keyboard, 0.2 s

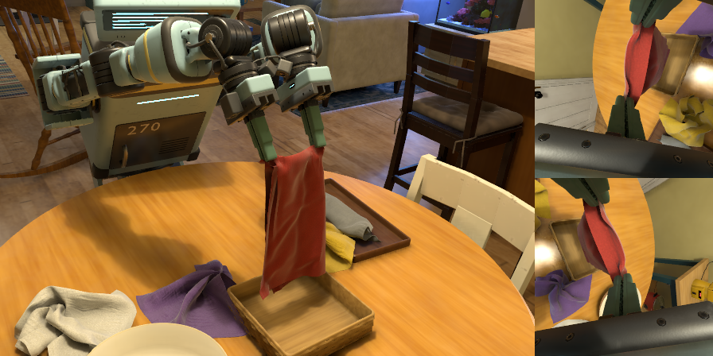R 19 378 805, 38 80 -46, 45 -60 -67, 2. L 109 379 870, 28 81 -52, -45 59 67, 2. Base. Camera 717, 2 47 88, 100 -5 0

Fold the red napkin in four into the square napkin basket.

R> a20 r7 w31 i6 e1 j4 L> a18 r6 w29 i6 j3
